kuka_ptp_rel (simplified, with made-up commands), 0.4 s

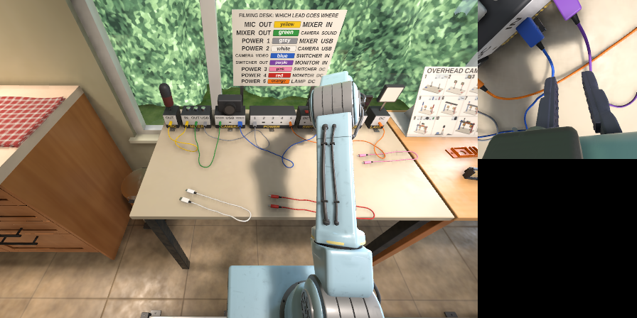R joints 2 56 -27 65 11 61 -24, 727 -179 891, 19 -7 -98, -39 -92 -1, 26. Torso joints 484. Base. Head 0 49. Camera 18 185 1469, 66 0 -75, 0 -100 0

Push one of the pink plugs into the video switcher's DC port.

PTP_REL {A1 1.16, A2 5.30, A3 -7.78, A4 -9.16, A5 -1.29, A6 19.24, A7 24.11}
